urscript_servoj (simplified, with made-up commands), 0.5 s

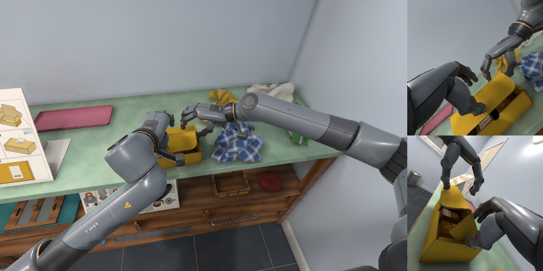R joints 43 61 -49 104 118 -28 -50, 595 -65 924, 20 50 -85, 34 78 53, 47, tips 17 15 124, 26 78 125, 6 79 125, -15 79 121. L joints 22 31 -48 128 -9 -74 53, 534 19 976, 41 -11 -90, -88 21 -43, 58, tips 17 -10 124, 27 -84 125, 6 -84 125, -16 -84 121. Torso joints 641. Base. Camera 128 -16 1395, 67 -13 -73, -19 -98 0
right: servoj([0.7470, 1.0640, -0.8629, 1.8074, 2.0557, -0.4915, -0.8704])
right: rq_move(131)
right: set_thumb([0.017, 0.015, 0.124])
right: set_index([0.026, 0.078, 0.125])
right: set_middle([0.006, 0.079, 0.125])
right: set_ring([-0.015, 0.079, 0.121])
left: servoj([0.3815, 0.5382, -0.8293, 2.2301, -0.1612, -1.2828, 0.9230])
left: rq_move(102)
left: set_thumb([0.017, -0.010, 0.124])
left: set_index([0.027, -0.084, 0.125])
left: set_middle([0.006, -0.084, 0.125])
left: set_ring([-0.016, -0.084, 0.121])
set_torso([0.641])
set_base([0.000, 0.000, 0.0000])

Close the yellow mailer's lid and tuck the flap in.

right: servoj([0.9014, 0.9741, -0.9169, 1.6559, 2.0454, -0.5991, -0.8426])
right: rq_move(133)
right: set_index([0.026, 0.077, 0.124])
right: set_middle([0.006, 0.078, 0.124])
right: set_ring([-0.016, 0.079, 0.121])
left: servoj([0.4738, 0.4571, -0.7936, 2.1125, 0.0453, -1.4533, 0.8748])
left: set_thumb([0.017, -0.009, 0.123])
left: set_ring([-0.015, -0.084, 0.121])
set_base([0.000, 0.000, 0.0002])
